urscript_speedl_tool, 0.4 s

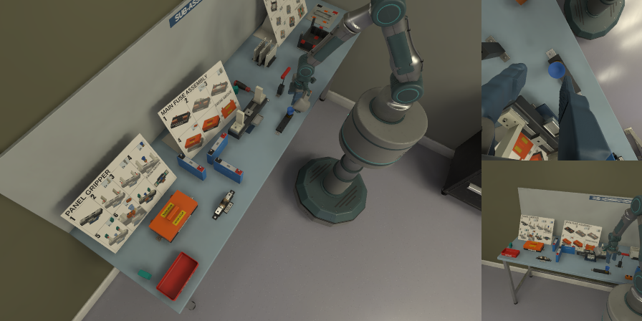R 338 1191 979, 0 100 0, 16 0 -99, 55. Base. Camera 1334, 5 88 47, 100 -6 0

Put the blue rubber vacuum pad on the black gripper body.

speedl(in_tool([0.000, 0.013, 0.040, 0.01, 0.00, -0.18]), a=5)
rq_move(100)
set_base([0.000, 0.000, 0.000])
